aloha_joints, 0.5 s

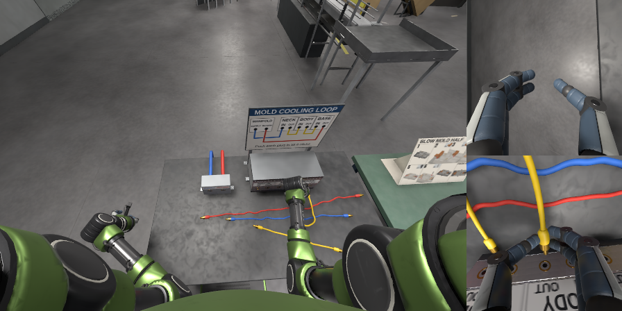R joints 12 -7 93 -36 -75 -93, 432 -345 60, 11 6 -99, -1 100 6, 11, tips 0 -14 144, 12 14 146, -12 13 146. L joints 52 -14 109 19 -93 17, 359 500 141, 47 47 -75, -11 -81 -58, 30, tips 0 24 145, 12 -23 147, -12 -23 147. Torso joints 822. Base. Camera 104 -4 977, 57 -3 -82, -6 -100 0
[0.912, -0.236, 1.910, 0.339, -1.617, 0.295, 0.23, 0.000, 0.024, 0.145, 0.012, -0.023, 0.147, -0.012, -0.023, 0.147, 0.201, -0.118, 1.619, -0.627, -1.305, -1.626, 0.09, 0.000, -0.014, 0.144, 0.012, 0.014, 0.146, -0.012, 0.013, 0.146, 0.822, 0.000, 0.000, 0.000]

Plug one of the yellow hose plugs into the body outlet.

[0.912, -0.237, 1.911, 0.339, -1.616, 0.295, 0.24, 0.000, 0.024, 0.145, 0.012, -0.023, 0.147, -0.012, -0.023, 0.147, 0.201, -0.076, 1.579, -0.630, -1.321, -1.639, 0.00, 0.000, 0.013, 0.129, 0.012, -0.012, 0.133, -0.012, -0.013, 0.133, 0.822, 0.000, 0.000, 0.000]
